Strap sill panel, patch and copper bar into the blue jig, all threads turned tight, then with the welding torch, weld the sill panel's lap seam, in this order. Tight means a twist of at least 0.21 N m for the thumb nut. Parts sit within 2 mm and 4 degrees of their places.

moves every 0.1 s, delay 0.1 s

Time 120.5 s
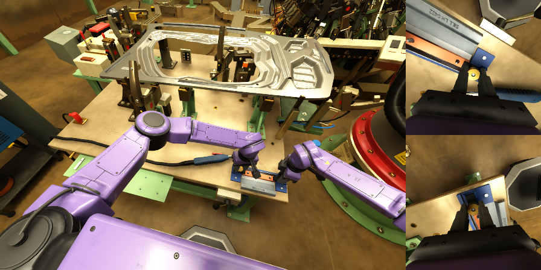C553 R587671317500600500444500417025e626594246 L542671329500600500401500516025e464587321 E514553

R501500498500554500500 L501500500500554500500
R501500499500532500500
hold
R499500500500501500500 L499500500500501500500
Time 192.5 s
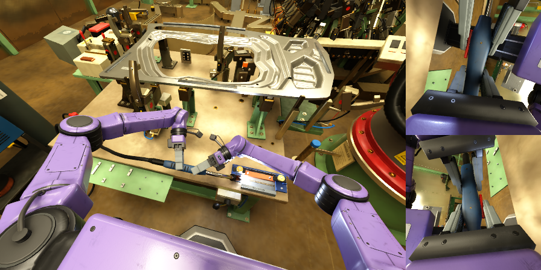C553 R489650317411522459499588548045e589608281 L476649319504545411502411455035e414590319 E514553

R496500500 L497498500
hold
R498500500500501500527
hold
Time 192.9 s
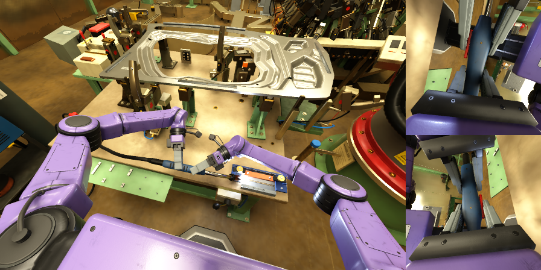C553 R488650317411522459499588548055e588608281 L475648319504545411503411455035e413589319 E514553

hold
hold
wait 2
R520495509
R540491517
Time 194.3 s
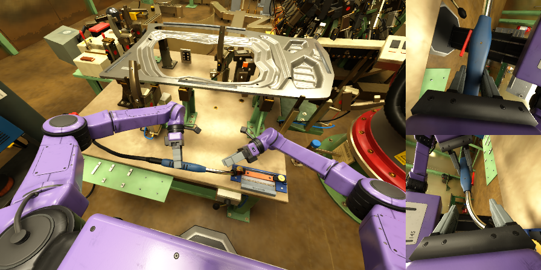C553 R526644323411522460500588548072e607599272 L476642318510556418501417444035e405587316 E514553

R572494492 L518510512520494496500
R573493492 L519516515521493497500
R572493491 L521520517522493496500
R571494490 L523523518522494496500
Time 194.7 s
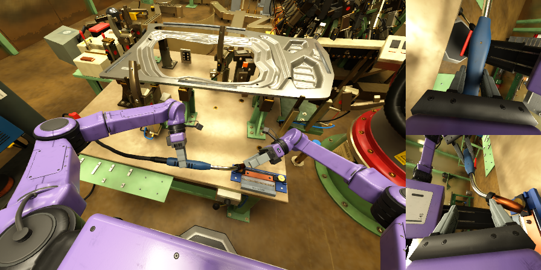C553 R549642320411522460500588548072e614595266 L482645322518572433502431427035e403588314 E514553

R565497488501499500500 L525526519522494497500
R558500486504500499500 L527528521522494498500
R543504487509502496500 L528531521521493499500
R531506489515503493503 L528533522522493500500
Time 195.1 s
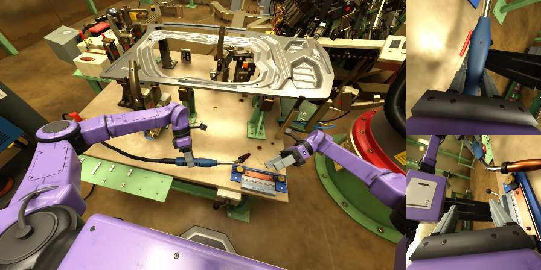C553 R567641317411522461500587549072e617592263 L488653327523584450505448415035e404590314 E514553

R521507491519504491500 L528535521522492500500
R517507492521505490500 L527535521522492500500
R515507493522505490500 L525533520521493500500
R515508493522505490500 L522530518519495500500
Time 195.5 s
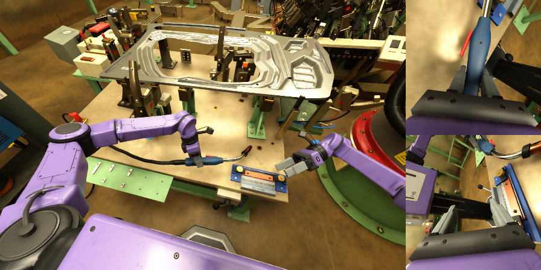C553 R576644314412538471511574566075e625588251 L498666335526594476514472405035e409595316 E514553

R514508493522505490500 L518525516516497500500
R514508492522506490503 L514520514512498501500
R513508491522506490500 L509516512510499501500
R513509491522506490500 L507514510509499501525
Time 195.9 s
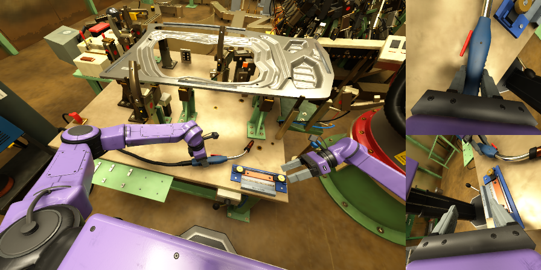C553 R580647312416553487523555581078e630585239 L503674340527596493517488402035e413598317 E514553

R513508491522505490500 L504510507
R514508492522505490500
R514508492522505490500
R513507492522506490503
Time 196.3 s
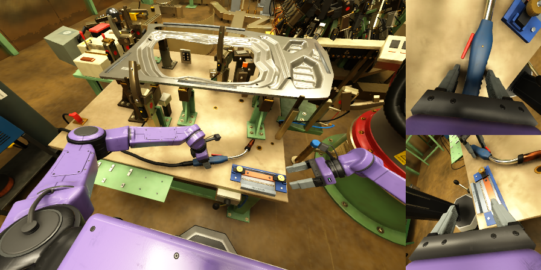C553 R584650309422563506532531589078e632582227 L505677343526596499517494402060e414598317 E514553

R514507492522506490500
R513506493521505491500
R510504495515504493500
hold
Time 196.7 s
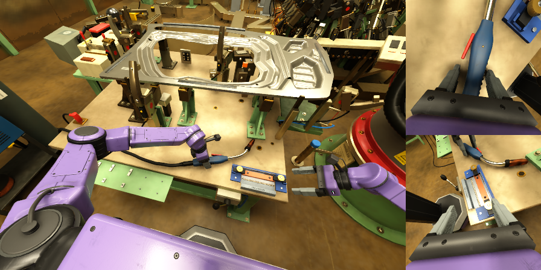C553 R589652307430567526540506592081e632579216 L505677343526596500518495402060e414598317 E514553

R502501499
hold
hold
hold
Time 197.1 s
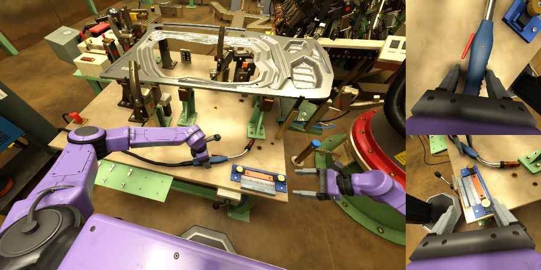C553 R590652306432567530541500591081e632579214 L505677343526596500517495402060e414598317 E514553

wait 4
R499500501
R499501502
hold
hold
R500500500
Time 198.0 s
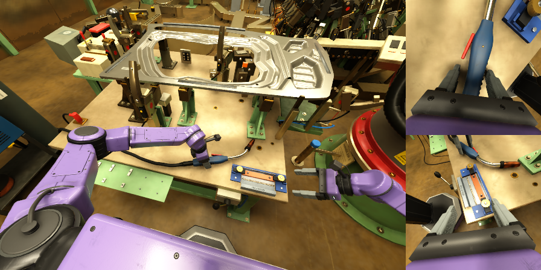C553 R589652307432567530541500591081e632579215 L505677343526596500517495402060e414598317 E514553

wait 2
L498481500e494494500
L495461499500500499507e486486499
L491449497502500493500
L486451494505500487506
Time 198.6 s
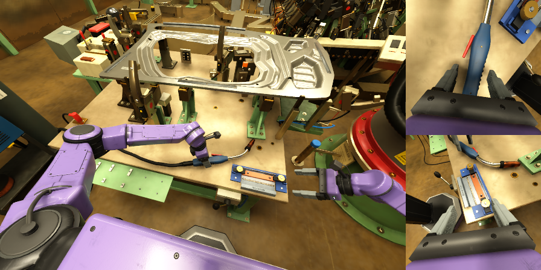C553 R589652306432567530541501591081e631579214 L504670342527596500518495402067e413597317 E514553

L481457493506500481500
L478460492507501478507
L475461492507501477500
L476463491507501477500
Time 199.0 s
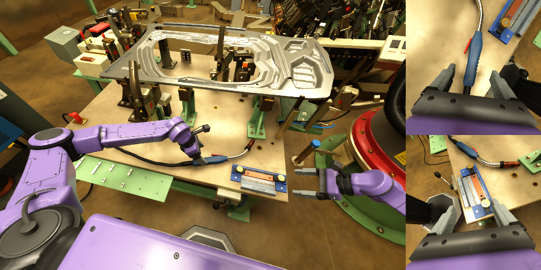C553 R589652306432567530541501591081e632579214 L497655340548588506516498401080e394591307 E514553

L482472493505500483500
hold
hold
hold
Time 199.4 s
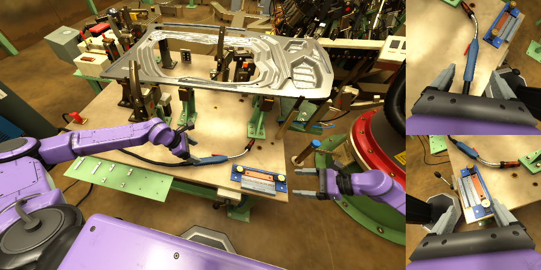C553 R589652306432567530541500591081e632579214 L493648339560579510516500401080e385589299 E514553

hold
hold
hold
hold
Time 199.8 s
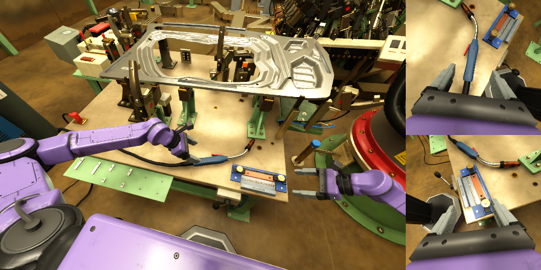C553 R589652306432567530541500591081e632579214 L493648339560579510516500401080e385589299 E514553

hold
hold
hold
hold
